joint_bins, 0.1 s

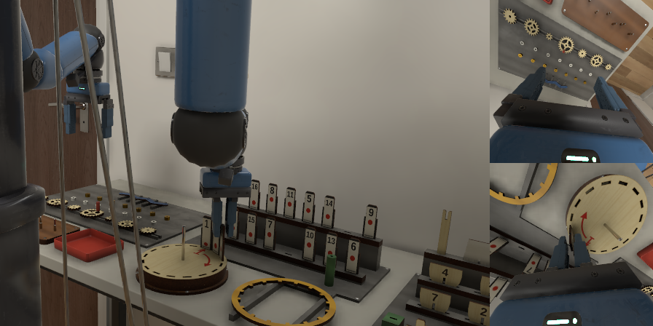R joints -15 -6 98 0 -91 -15, 385 -135 93, 0 0 -100, -50 86 0, 16. L joints 9 23 84 0 -107 -9, 565 296 224, 0 0 -100, 0 100 0, 94. Torso joints 845. Base. Camera -555 -462 455, 93 29 -22, 31 -95 6

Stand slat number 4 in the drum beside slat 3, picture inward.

128 128 135 128 122 128 43 128 128 128 128 128 128 255 128 128 128 128
